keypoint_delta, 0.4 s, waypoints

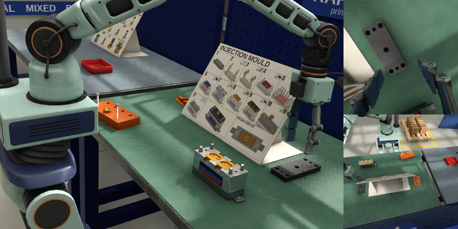R 380 430 910, 2 100 -4, 32 -5 -95, 72. Base. Camera 548, 3 39 92, 100 -8 0

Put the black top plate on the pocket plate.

R529548529475495502514504520 B500500500
